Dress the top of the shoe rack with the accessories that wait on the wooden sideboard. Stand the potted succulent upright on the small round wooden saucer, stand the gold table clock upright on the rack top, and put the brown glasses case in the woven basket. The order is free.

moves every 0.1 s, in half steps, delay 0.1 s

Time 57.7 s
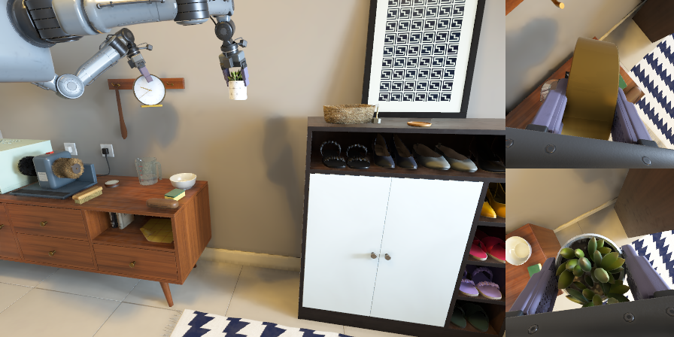C518 R487506547518592535589500455074e461452454 L371501609536591518546500411048e311505539

B501499499
B503495498
B507489496
B511483493
B514478491
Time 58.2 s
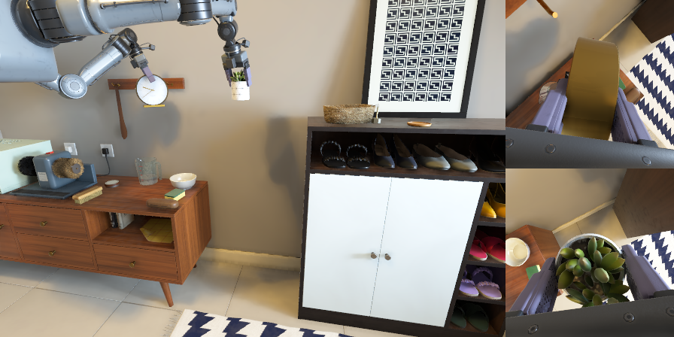C518 R490506547518592534589500454074e464452454 L374501609536591518545500411048e314505540

B517473489
B520468487
B523464484
B526459483
B529455481
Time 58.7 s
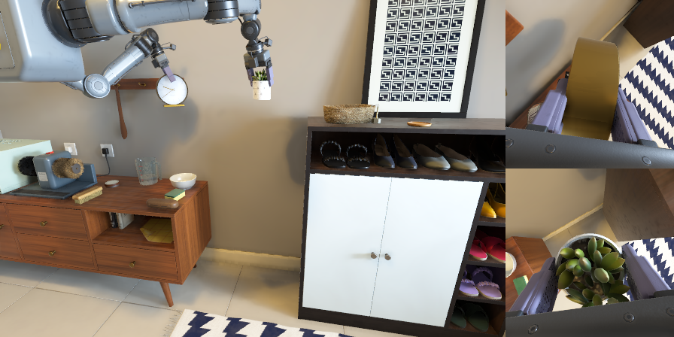C518 R516506542520592533586500449074e482452451 L404501610537591516540500409048e336505544

B531451480
B532448478
B533446477
B535444477
B537441476
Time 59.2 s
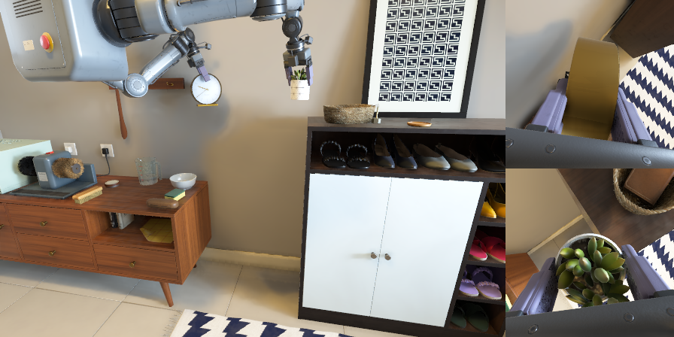C518 R556506532523592532582500442074e513452444 L449501609539591513533500405048e375505548

B537440475
B537440475
B537440475
B537439475
B537440475
